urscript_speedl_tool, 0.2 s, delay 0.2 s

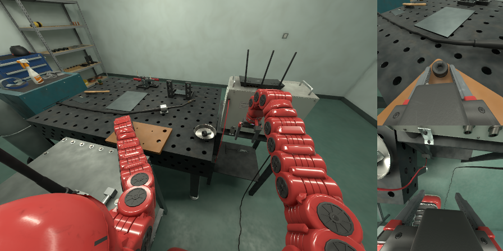R 315 524 487, 0 100 0, 97 0 -26, 80. L -457 586 719, -39 57 72, 88 0 47, 48. Camera 631, 0 65 76, 100 0 0

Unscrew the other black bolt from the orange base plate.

speedl(in_tool([0.000, 0.007, 0.001, 0.00, 0.00, 0.00]), a=5) # right
rq_move(0) # right
speedl(in_tool([0.003, 0.009, 0.002, -0.40, 0.00, 0.27]), a=5) # left
rq_move(158) # left
